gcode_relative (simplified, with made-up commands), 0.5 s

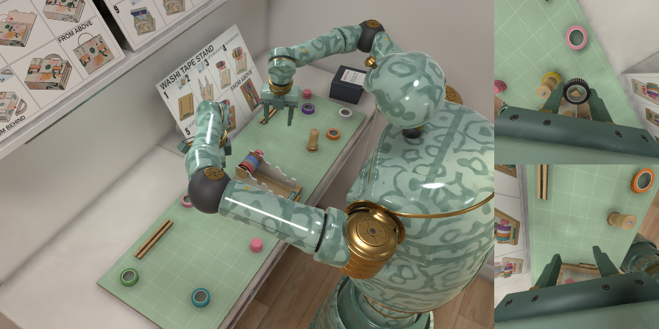R 502 -178 143, -1 0 -100, -92 -39 1, 60. L 561 76 105, 0 0 -100, 67 -74 0, 45. Base. Camera 36 753 1048, 36 -58 -73, -85 -53 0

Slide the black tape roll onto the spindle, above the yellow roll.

T2 G91 G1 X-33.9 Y38.6 Z25.1 A-0.2 B0.0 C-6.0 S34.6
